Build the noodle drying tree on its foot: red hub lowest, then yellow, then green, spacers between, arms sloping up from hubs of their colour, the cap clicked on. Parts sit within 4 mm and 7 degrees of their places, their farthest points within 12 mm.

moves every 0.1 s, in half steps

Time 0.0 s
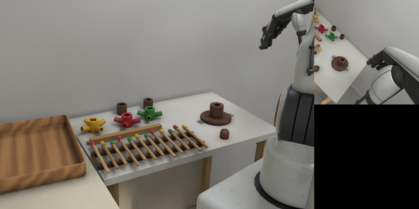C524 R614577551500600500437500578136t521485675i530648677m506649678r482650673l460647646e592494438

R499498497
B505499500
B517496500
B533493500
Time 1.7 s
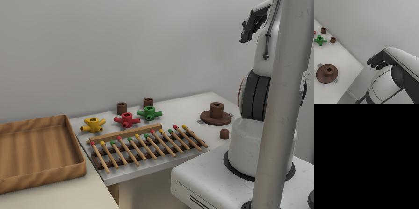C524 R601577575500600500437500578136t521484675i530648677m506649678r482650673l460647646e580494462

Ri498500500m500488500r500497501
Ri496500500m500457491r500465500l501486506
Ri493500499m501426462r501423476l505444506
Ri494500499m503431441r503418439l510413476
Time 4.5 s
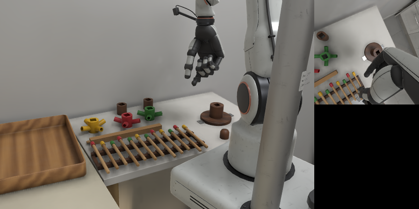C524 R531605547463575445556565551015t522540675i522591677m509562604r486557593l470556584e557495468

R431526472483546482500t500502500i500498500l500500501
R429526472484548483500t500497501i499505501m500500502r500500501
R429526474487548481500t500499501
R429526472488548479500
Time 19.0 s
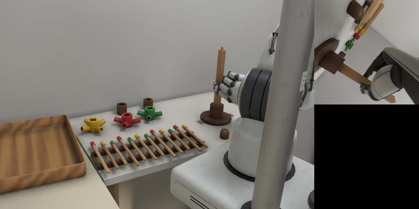C524 R564617565453498588412499453006t518548676i522587678m510564589r486561579l469560572e601519488

Rt501499500i500502500
R499498496t500498500i499502500
R505500483t501490500i499508500m500498504r500497504l501497503
R513500471t502485500i500513500m500499505r501496505l500498504
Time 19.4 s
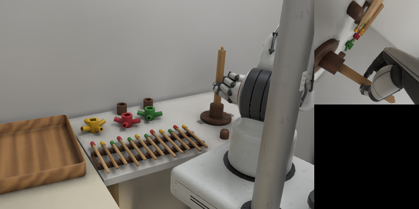C524 R565617563453498588412499453011t518544676i521591678m510563590r486560580l469559573e601519487

R516498467503500499500t503482500i500517500m499498511r500498509l501497508
R513498471506500495500i500511500m499500507r500499506l501500505
R502502480515500486500m499500509l501500503
R493502487526500477500m500500506r500500503l500500502
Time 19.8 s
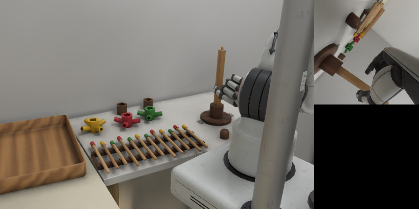C524 R568617557453496588412506453036t521527676i521607678m509562601r486557589l469557580e603518484

R481502486537498469500m500500503r500500503l500500502
R475502480543496463500m500500502r500500503l500500502
R465504477547492458500r500500503l501500502
R460502479547486456500
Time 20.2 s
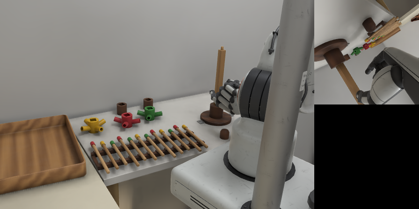C524 R562617553447481583420543459037t521526676i521607678m509562605r486557592l469557583e600514482

R453504483547484456500
R447504488547482456500l500499501
R442504492545478455500
R440502496545476455500
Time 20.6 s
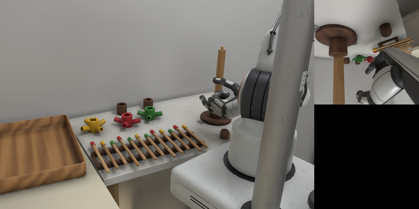C524 R550618550429474565445579473037t521526676i521607678m509562605r486557594l469556584e593509481

R438504498545476457500
R438504498544474459500
R437504499543474461500
R437504499545474462500
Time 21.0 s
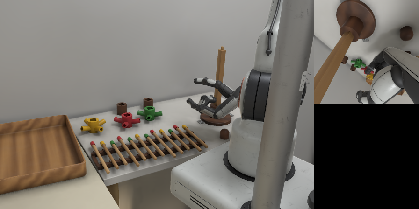C524 R536619549411479541476597497037t521526676i521607678m509562605r486557594l469555584e583505481

R437502501545472462500
R439502502545470462500
R438502504547468464500
R438502504546468466500
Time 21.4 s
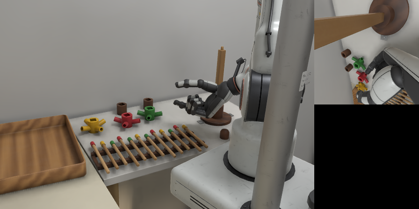C524 R521621548401496513500595530037t521526676i521607678m509562605r486557594l469555584e574502479

R437502506545466468500
R436502505545464468500
R433502507545462470500
R433500507544460472500
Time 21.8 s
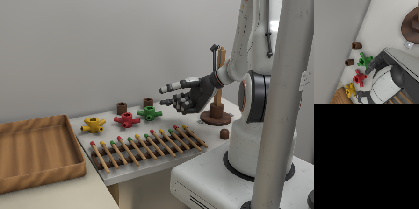C524 R507623548403519488508578563037t521526676i521607678m509562605r486557594l469555584e565500478

R431502508546460474500
R431502508545460476500
R433502507545458476500
R432500508547456477500
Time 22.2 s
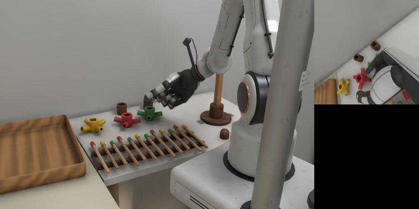C524 R492625549416544469496551586037t521526676i521607678m509562605r486557594l469555584e557500478

R435500507546456479500
R439500506544456480500
R444500506543456482500
R446500504545456483500
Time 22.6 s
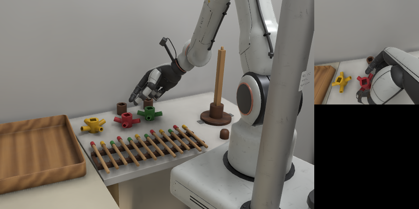C524 R480627551438569463469522593037t521526676i521607678m509562605r486557594l469555584e550502478

R458500502541460483500
R470498501536462484500
R481498500529468486500
R490502499522476490500
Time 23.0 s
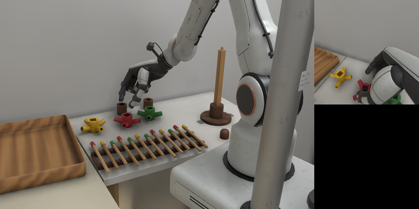C524 R473628551458585469445503583037t521526676i521607678m509562605r486557594l469555584e546502478

R497512497514486496500
R499524497507494498500
R501528498
R503524499500500500500
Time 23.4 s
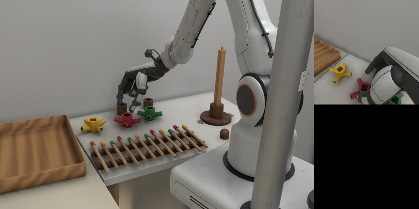C524 R472633552463588472439500579037t521526676i521607678m509562605r486557594l469555584e544504480

hold
R503502499
hold
hold
R501498498
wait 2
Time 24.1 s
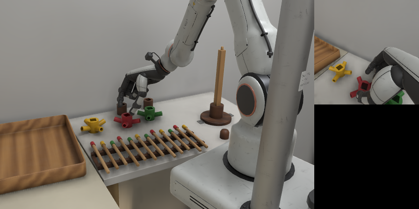C524 R473635552463588472439500579037t521526676i521607678m509562605r486557594l469555584e544505481

R503498499
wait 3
R503512499
R504528499
R504536499
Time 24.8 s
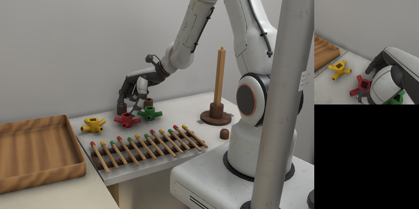C524 R473638552463588472439500579037t521526676i521607678m509562605r486557594l469555584e544506483

R502534501
R501530498
R501522498
R501512498
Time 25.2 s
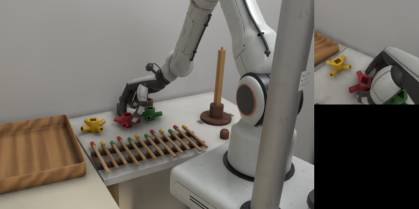C524 R473645552463588471439500579037t521526676i521607678m509562605r486557594l469555584e543510487

hold
hold
hold
Rt500505500i500494500
hold
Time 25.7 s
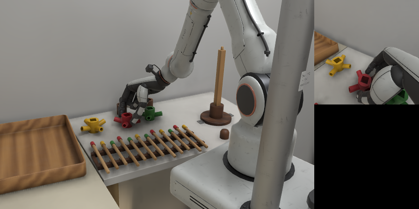C524 R473645552463588472439500579035t521527676i521606678m509562605r486557594l469555584e542510487

Rt500505500i500494500
Rt500504500i500494500
Ri500494500
Rt500503500i500494499
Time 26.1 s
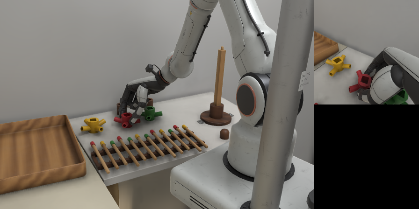C524 R473645552463588472439500579026t521533676i522599678m509562605r486557594l469555584e542510487

Rt500503500i500494499
Rt500504500i499495500
Rt501500500i499500500
Rt501507498i501494498m500500498r500500498l501500499
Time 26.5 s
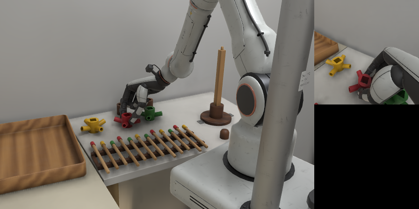C524 R473645552463588472439500579023t521534677i521595678m509562605r486557594l469555584e542510487

Rt501514497i502486496m500499495r500500496l501501496
Rt501519496i503482495r500500496
Rm500500495r500500496l501501496
Rt501519495i502482495m500500495r500500496l501501497
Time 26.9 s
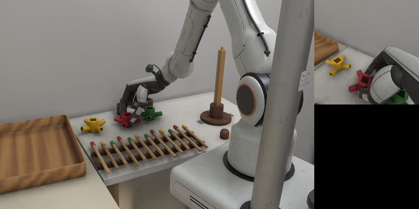C524 R473645552463588472439500579020t522536676i522594677m509561600r486557589l470557580e542510487

Rr500500496l501501497
Rm500500496r500501496l500501497
Rt501518496m500500496r500501496l500501497
hold
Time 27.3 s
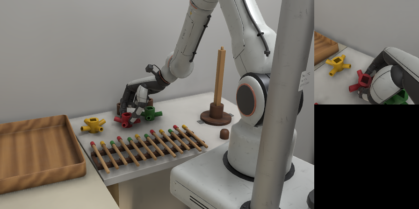C524 R473645552463588472439500579020t522537676i521594677m509561594r486558584l470558576e542510487

Rm500501496r499501496l500501497
hold
R503488499
R503472499m500502498r500502498l500501499
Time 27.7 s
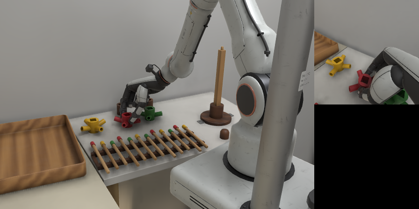C524 R473645552463588472439500579020t522536676i521594677m509562591r486559581l469559573e543510486

R503456499499500504500
R504446499496502507500
R518442501493504508500
R536434507493504508500
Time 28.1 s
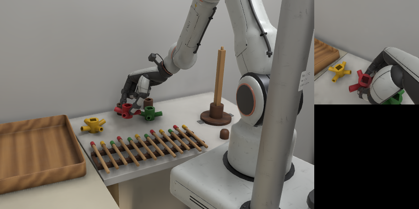C524 R475634552459586470440499580021t522536676i521594677m509564589r486560579l469560572e546505482

R555428511496504507500
R572426512499502504500
R582426513501500503500
R584426513502500501500
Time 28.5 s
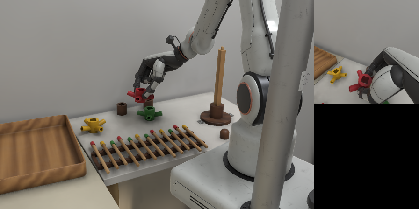C524 R489618555455584471442497582021t522536676i521594677m509564589r486560579l469560572e555498474

R586428514503500499500
R588426515503500499500
R588426515501502498500
R585428516501502498500
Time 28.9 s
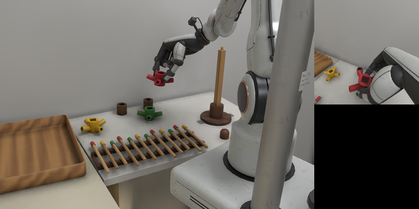C524 R507603558455585474444495583021t522536676i521594677m509564589r486560579l469560572e562493465

R588428515501504498500
R590428515499504497500t500519495r499501500
R588428515499504497500
R587428516499506496500
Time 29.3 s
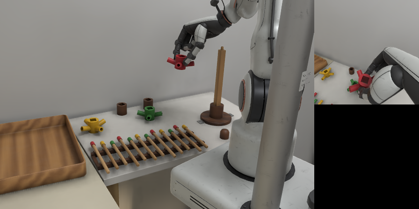C524 R526587561455586477447495585021t521537676i521594677m509564589r485561580l469560572e566491459

R586430514499506496500
R588428515497508497500
R588432515497508497500
R586436514499506496500
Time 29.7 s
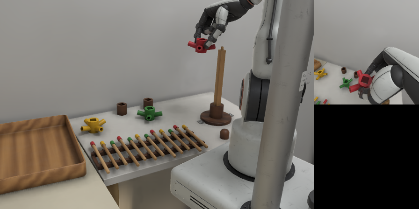C524 R545572565455587479453497588021t521537676i521594677m509564589r485561580l469560572e569490456

R576446513500504494500
R565460512500502492500
R550472509
R536480507499500497500
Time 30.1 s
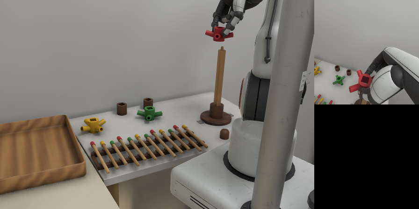C524 R560563567458589480455499589021t520537676i521594677m509564589r485561580l469560572e572491457

R522494503498500499500
R508512500
R501526498
R499528497
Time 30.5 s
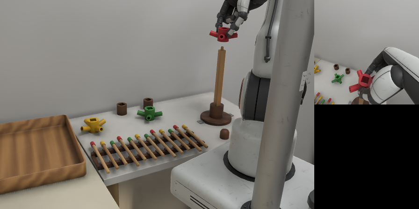C524 R563565568459589479455500589021t520537676i521594677m509564589r485561580l469560572e573492458

R499518497500500500500
hold
R499500497
hold
hold
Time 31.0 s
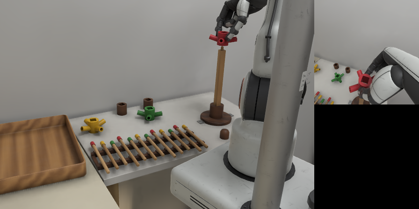C524 R563568568458589479455500589021t520537676i521594677m509564589r485561580l469560572e574492459

hold
R498508499498498499500
R498518499
R498520499498498499500
R499514497
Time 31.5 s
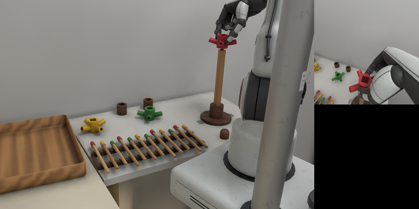C524 R563571568459588478454501589021t520537676i521594677m509564589r485561580l469560572e574492461

R501510498
R501510498
R501512498
R499512497
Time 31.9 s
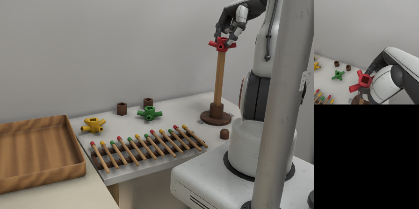C524 R563574568459588477454501589021t520537676i521594677m509564589r485561580l469560572e574493461

hold
hold
hold
R501514498
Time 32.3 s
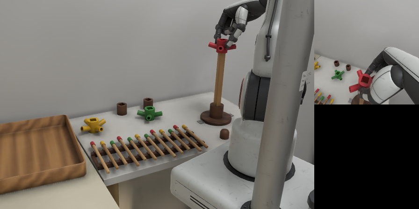C524 R563575568459588477454501589021t520537676i521594677m509564589r485561580l469560572e574493462

R501534498
R501554498
R499568497
R499578497
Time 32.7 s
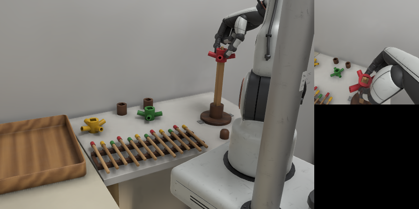C524 R563586568459588477454501589021t520537676i521594677m509564589r485561580l469560572e576494465

R499582497
R501584498
R499584497
R499582496
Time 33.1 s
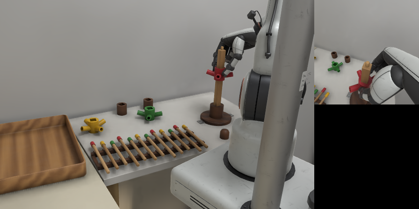C524 R563605568459588477453502589021t520537676i521594677m509564589r485561580l469560572e578498472

R499580496
R499574496
R499570497
R501554498
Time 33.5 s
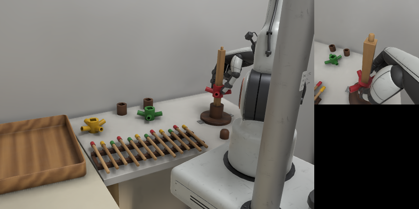C524 R563622568459588477454501589021t520537676i521594677m509564589r485561580l469560572e581504479

R499542497
R499528497503500499500
R499518497
R499506497
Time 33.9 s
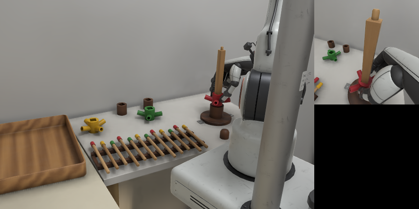C524 R563629568459588478453501588021t520537676i521594677m509564589r485561580l469560572e582506483

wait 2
Rt501514497i502486497
Rt501505499i501495499
Rt500499500i500501500
Rt500499500i500501500
Rt500498500i500501500
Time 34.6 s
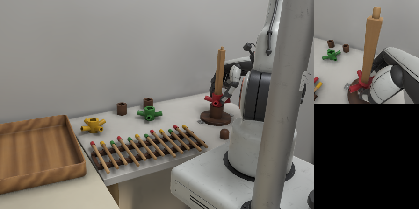C524 R563630568459589478453501589024t520534676i521596678m509564589r485561580l469560572e582506483

Rt500498500i500502500
Rt500494500i500506500m500499503r500499502l500499502
R501500498t501492500i500509500m500499508r500498506l500500504
Ri500508500m500499508r500498505l500498505
Rm500500509r500498509l502497508
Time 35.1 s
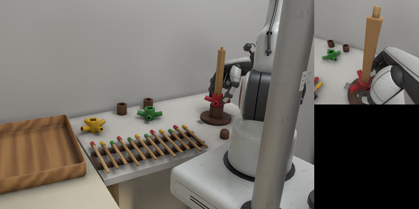C524 R563630568459589478453501589035t521527676i521605678m509563596r485559585l468559576e582506483

Rm500499508l502496505
R499498497m500499507r500499507l501499503
Rr500500503l500500503
Rr500500502
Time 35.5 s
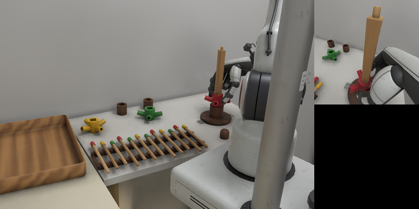C524 R563630568459589478453501589037t521526676i521607678m509562605r486557593l469556582e582506483

Rr500500501
Rl501499501
R501496498
R503482499
R504462501
